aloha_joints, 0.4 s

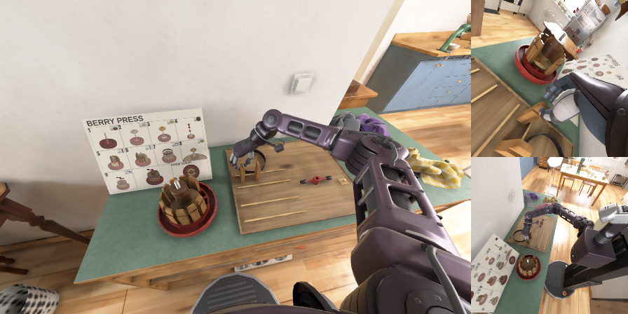R joints 77 46 -85 86 117 -63 -64, 497 -110 925, -1 7 -100, -7 100 7, 20, tips 13 24 104, 20 56 105, 6 56 105, -8 34 54, -18 33 49. Torso joints 661. Base. Camera 130 -18 1382, 67 -13 -74, -19 -98 0
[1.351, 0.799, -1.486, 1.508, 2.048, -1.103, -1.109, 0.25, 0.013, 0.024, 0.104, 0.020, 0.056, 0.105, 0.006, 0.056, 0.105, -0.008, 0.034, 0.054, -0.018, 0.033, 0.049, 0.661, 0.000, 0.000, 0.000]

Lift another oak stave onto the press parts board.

[1.438, 0.841, -1.592, 1.898, 1.755, -0.802, -0.472, 0.26, 0.013, 0.022, 0.105, 0.020, 0.057, 0.105, 0.006, 0.056, 0.106, -0.008, 0.034, 0.056, -0.018, 0.033, 0.051, 0.662, 0.000, 0.000, 0.000]
